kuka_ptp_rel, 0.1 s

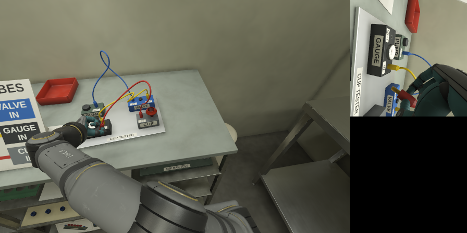R joints -98 29 -47 90 -45 57 38, 427 319 124, 40 -63 -67, 88 46 9, 2, tips 14 28 90, 15 48 91, 6 38 53. Torso joints 435. Base. Head -10 46. Camera 18 146 558, 68 -12 -72, -17 -98 0

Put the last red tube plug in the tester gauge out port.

PTP_REL {A1 1.95, A2 2.07, A3 0.89, A4 -1.80, A5 -0.78, A6 -3.86, A7 -1.43}
GRIP(0.0)
